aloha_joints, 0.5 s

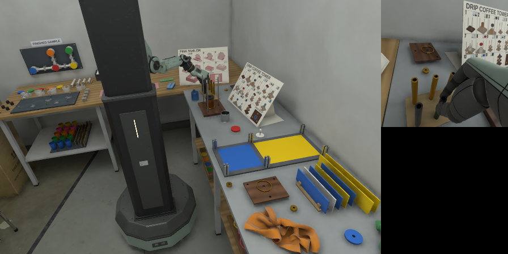R joints 42 20 63 -38 -61 100, 478 -502 97, 32 -20 -93, -53 -85 0, 0, tips 20 44 148, 21 72 150, 8 52 86, -13 48 76. Torso joints 798. Base. Camera -1309 -132 885, 83 -11 -54, -17 -98 -7
[0.740, 0.352, 1.093, -0.664, -1.062, 1.742, 0.00, 0.020, 0.044, 0.148, 0.021, 0.072, 0.150, 0.008, 0.052, 0.086, -0.013, 0.048, 0.076, 0.798, 0.000, 0.000, 0.000]

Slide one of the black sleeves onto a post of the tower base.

[0.745, 0.319, 1.241, -0.629, -1.139, 1.659, 0.00, 0.021, 0.058, 0.143, 0.023, 0.057, 0.145, 0.008, 0.053, 0.080, -0.013, 0.049, 0.071, 0.798, 0.000, 0.000, 0.000]
